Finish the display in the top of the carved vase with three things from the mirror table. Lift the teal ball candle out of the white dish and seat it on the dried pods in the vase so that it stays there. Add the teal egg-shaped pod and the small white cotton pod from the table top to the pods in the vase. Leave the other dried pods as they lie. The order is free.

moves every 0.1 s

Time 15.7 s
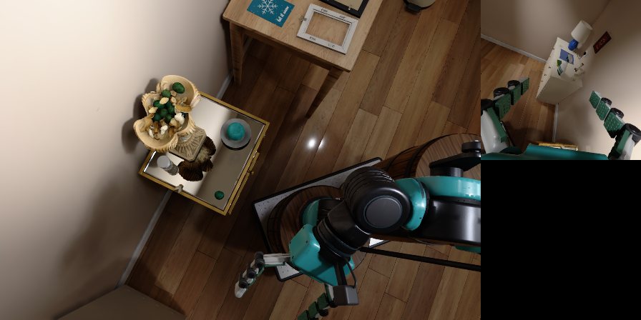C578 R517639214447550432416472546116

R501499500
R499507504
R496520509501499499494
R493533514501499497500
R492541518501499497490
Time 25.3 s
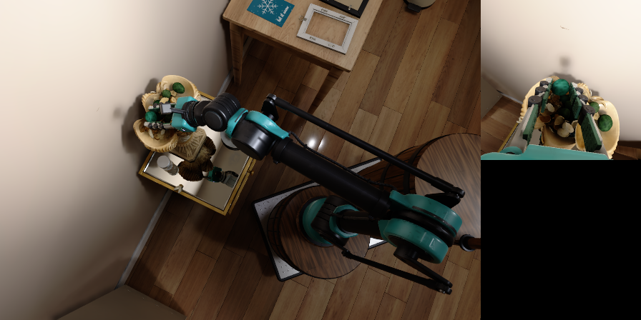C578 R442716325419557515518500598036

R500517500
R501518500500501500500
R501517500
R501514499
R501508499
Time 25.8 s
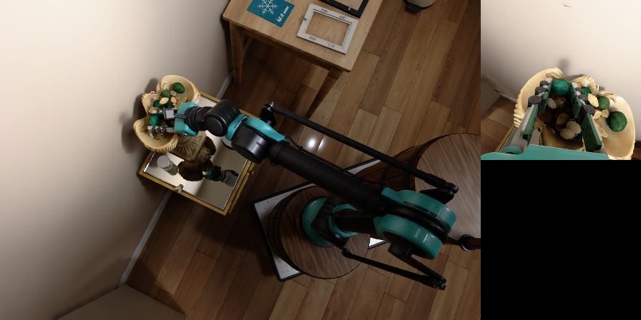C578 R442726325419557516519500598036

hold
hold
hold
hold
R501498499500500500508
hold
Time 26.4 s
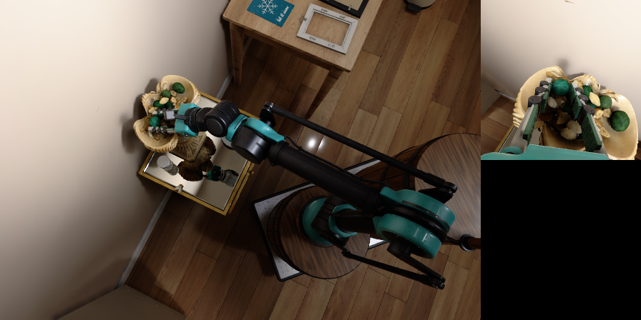C578 R442726325420557516519500598036

hold
hold
hold
hold
hold
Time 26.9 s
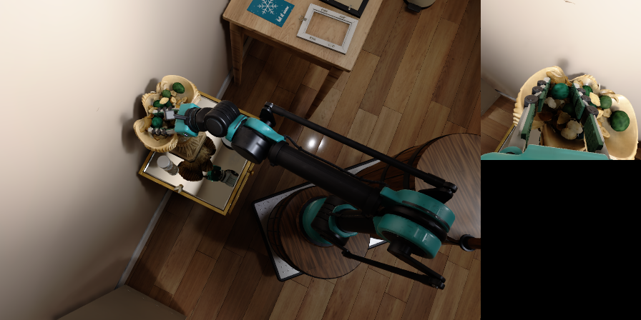C578 R442726325420557516519500598044

R503491499
R504480499500500500505
R507471498
R511466497500500500503
R511470497
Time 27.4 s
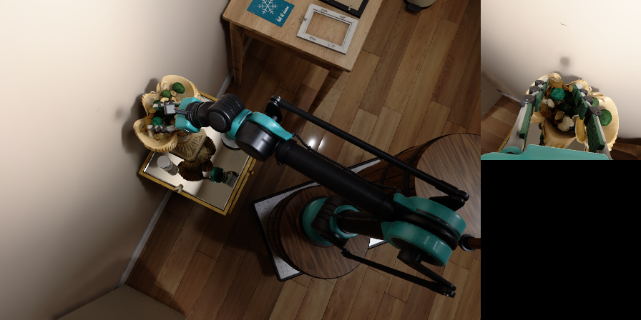C578 R445714325420558516519500598051

R509477498
R505486499
R502494499
R501498499
hold
hold
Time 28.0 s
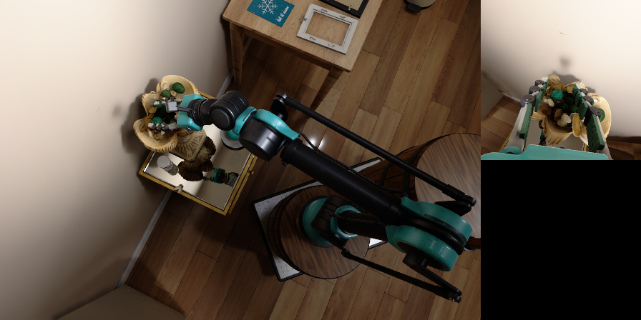C578 R447709324420558516519500598051

R504500490500498500500
R509503477500496500500
R514505464500494500500
R518506455500492500500
R519509451500490499500
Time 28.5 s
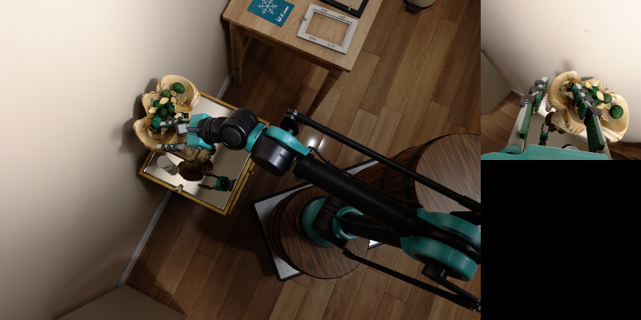C578 R453712307419558507509500600051

R518513450500489499503
R517518452500488499503
R516523455500487499500
R513530459500486499500
R509536464500485499500
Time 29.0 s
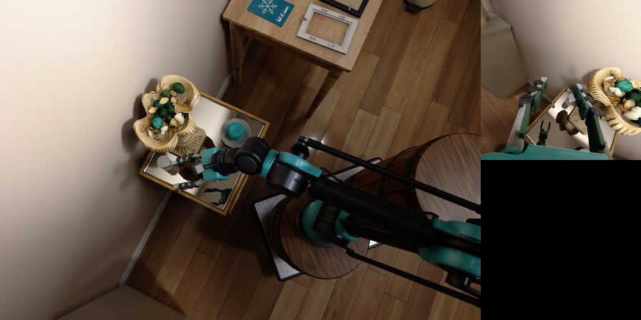C578 R461726283420559489485499599055

R505543472499485499500
R501548481499486499500
R497550490500486499500
R494551497500487498500
R492551504500488498500
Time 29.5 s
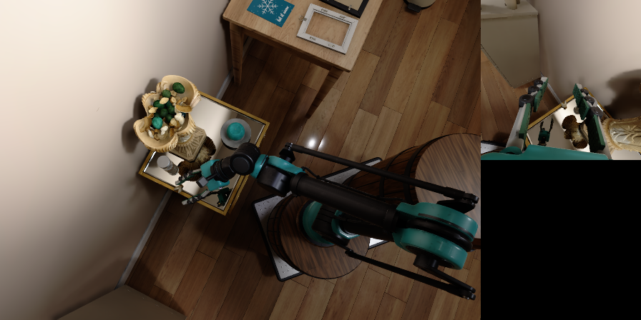C578 R460754276426559469461499592055

R490550509501489498500
R488549512501490498500
R488548514500490498503
R488548515500490498500
R488548515501491498500
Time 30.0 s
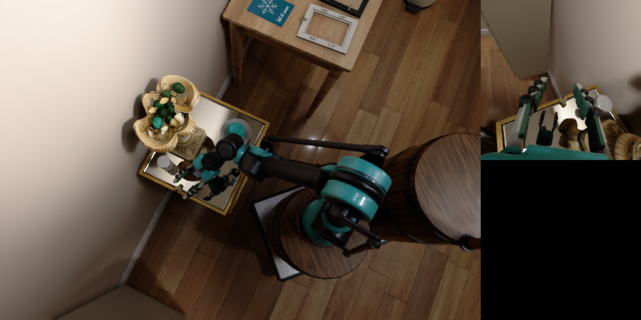C578 R453782283434560456444500583056

R488546514501491499500
R488544513500491499500
R491537511500493498500
R494526507501495498500
R497514503501497499500
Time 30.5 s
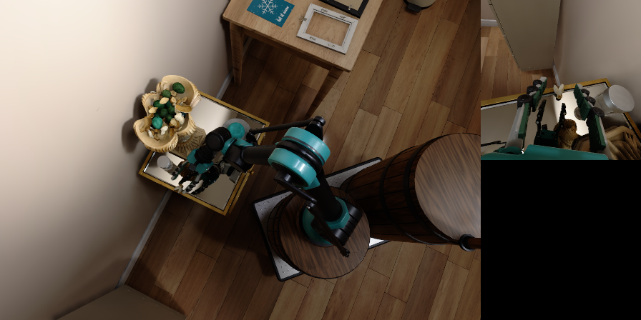C578 R448802289441561447434500575058

R499504501
hold
hold
R498505497
R495513494501500499500
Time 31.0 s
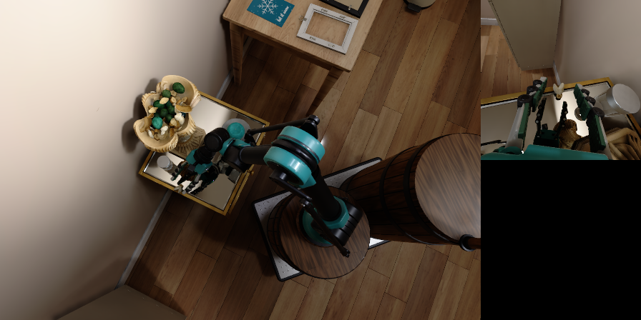C578 R447805288441562447433500575057

R493516492
R494516492
R494514493
R495511494501500500500
R498506497
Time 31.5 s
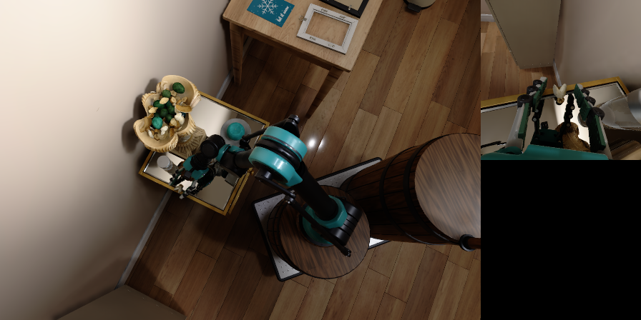C578 R443813285442563448433500575058

hold
hold
R501498500500500499467
hold
hold
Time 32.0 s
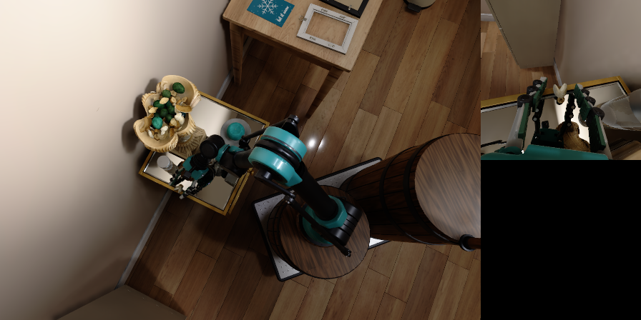C578 R443813285442563448433500575057

R501499499
hold
hold
hold
hold
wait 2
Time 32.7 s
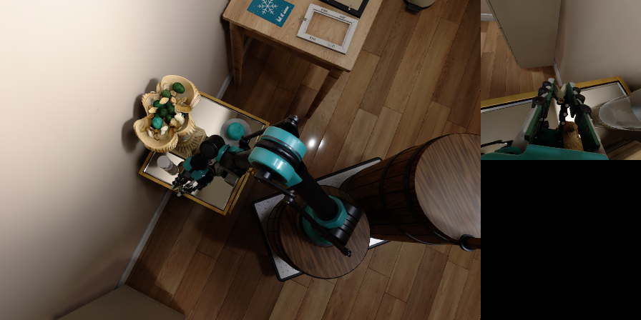C578 R443814285442563448433500575027

R501484499500502501500
R503469499500505501500
R510458497500508501500
R515452495500510501500
R519449493500511501500
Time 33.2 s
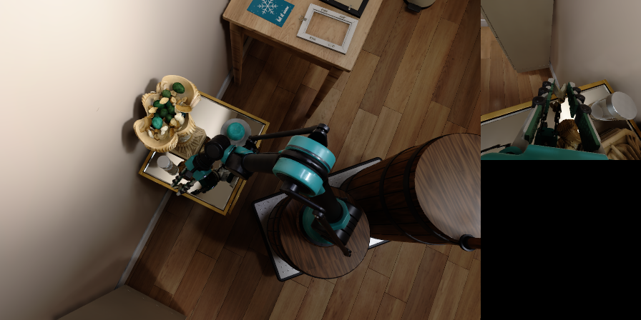C578 R447797284437563455442500581027

R521448492500511501500
R522449492500510502500
R522450492500510502500
R521449493500511502500
R522449492500511502500
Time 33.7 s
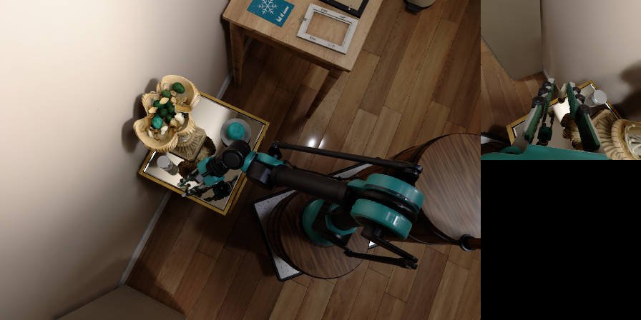C578 R458769280429563468459499591027

R522449492499511502500
R522449493499511502500
R521449496500511502500
R520449499500512502500
R518448505500513502500
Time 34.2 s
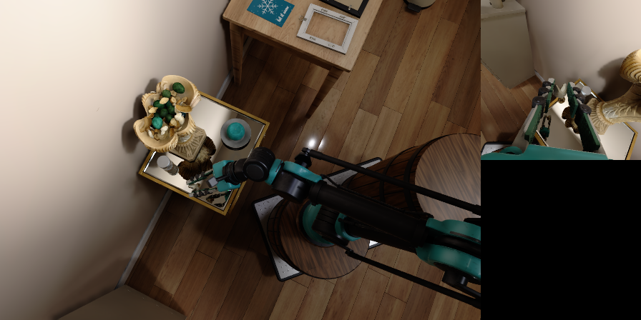C578 R470742278423562484479499598027

R516449511500514502500
R513452520500516502500
R508455530500517502500
R502463540500517502500
R497471547500516502500
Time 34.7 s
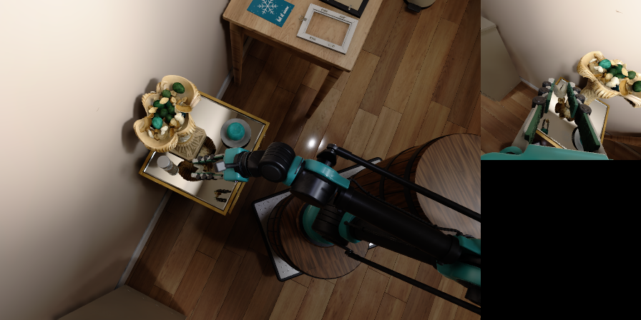C578 R475718291421560507508499600027

R493480551500515502500
R490487554500515502500
R487493555500513502500
R486498554501512501500
R485500554501512501500
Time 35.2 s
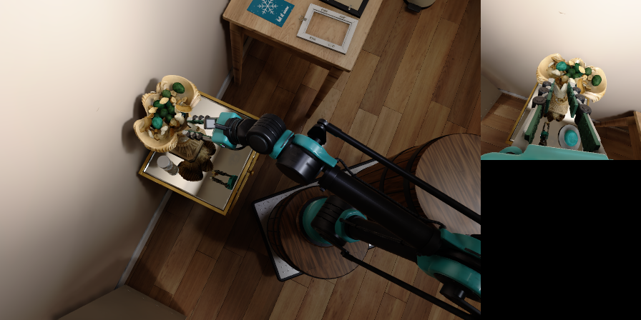C578 R470712320423558526532500595027

R484501553500511501500
R485501552500511500500
R486501549501510500500
R489501539501508501500
R493501527500506501500
